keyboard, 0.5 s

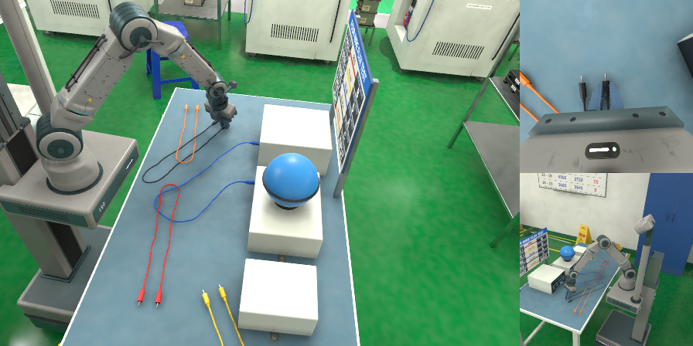R -70 888 1146, 15 95 27, 86 1 -51, 11. Base. Camera 904, 5 71 71, 100 -7 0

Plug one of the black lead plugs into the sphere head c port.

> r36 s9 e3 x11
